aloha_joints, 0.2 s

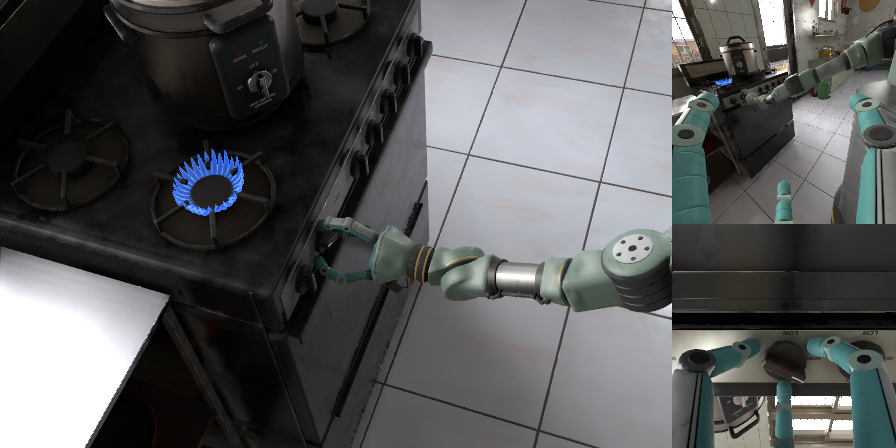R joints 70 10 111 39 -114 32 -54, 718 -650 832, 71 -71 0, 61 61 50, 58, tips 0 -37 146, 32 18 146, -32 19 146. L joints 41 34 -11 99 -87 98 -146, 465 126 1022, -9 -99 -7, -92 6 38, 142, tips 0 82 147, 71 -41 147, -71 -41 147. Torso joints 265. Camera 920 136 1948, -16 -58 -80, -91 41 -11
[0.710, 0.589, -0.199, 1.733, -1.519, 1.718, -2.545, 1.00, 0.000, 0.082, 0.147, 0.071, -0.041, 0.147, -0.071, -0.041, 0.147, 1.223, 0.167, 1.945, 0.680, -1.997, 0.550, -0.942, 0.41, 0.000, -0.037, 0.146, 0.032, 0.018, 0.146, -0.032, 0.019, 0.146, 0.265]

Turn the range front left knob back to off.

[0.710, 0.589, -0.199, 1.733, -1.519, 1.718, -2.545, 1.00, 0.000, 0.082, 0.147, 0.071, -0.041, 0.147, -0.071, -0.041, 0.147, 1.222, 0.165, 1.943, 0.685, -2.002, 0.551, -0.935, 0.34, 0.000, -0.033, 0.146, 0.028, 0.016, 0.146, -0.028, 0.016, 0.146, 0.265]
